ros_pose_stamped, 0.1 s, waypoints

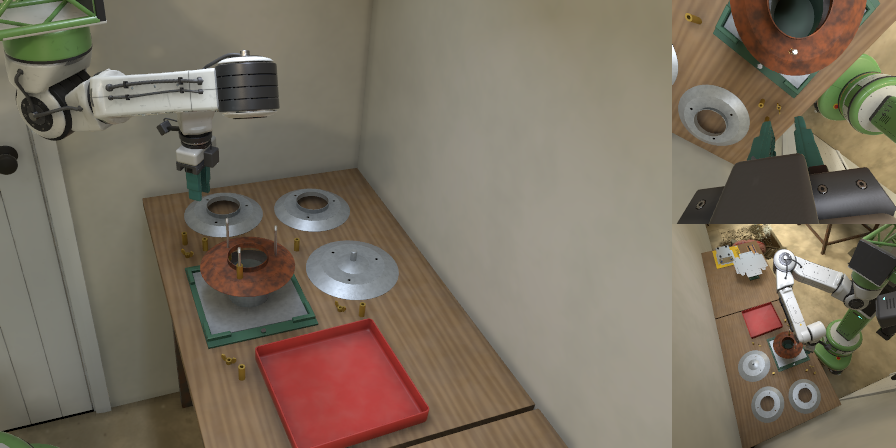R 592 -4 221, 0 0 -100, -85 -53 0, 27. Base. Camera 5 -1141 1044, 54 61 -58, 78 -63 6
pose: {position: {x: 0.5915, y: -0.0044, z: 0.2209}, orientation: {x: -0.875, y: 0.484, z: 0.000, w: 0.001}}
gripper: {position: 0.0270}
base: {forward: 0.0000, left: 0.0000, turn_left: 0.000}

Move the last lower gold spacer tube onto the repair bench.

pose: {position: {x: 0.5835, y: -0.0621, z: 0.2209}, orientation: {x: -0.876, y: 0.483, z: -0.002, w: 0.000}}
base: {forward: -0.0006, left: 0.0001, turn_left: 0.000}
